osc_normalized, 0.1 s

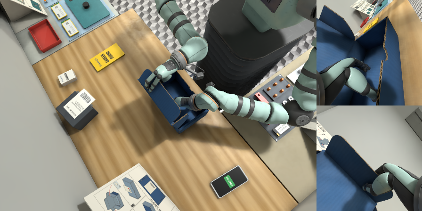R 537 91 228, 75 8 -65, 65 7 76, 0, tips 13 33 104, 19 42 106, 3 43 105. L 437 143 13, 1 -1 -100, -78 63 -1, 74, tips 12 4 105, 17 -81 106, 3 -84 104. Base. Camera 616 355 841, -11 -30 -95, -88 48 -5

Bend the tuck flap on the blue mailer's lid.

[0.003, 0.001, -0.001, -0.006, 0.013, -0.009, 1.00, 0.002, -0.008, 0.001, 0.000, 0.000, 0.000, 0.001, 0.007, -0.001, 0.000, 0.000, 0.000, 0.000, 0.000, 0.000, -0.48, 0.000, 0.000, 0.000, 0.000, 0.000, 0.000, 0.000, 0.000, 0.000, 0.000, 0.000, 0.000]
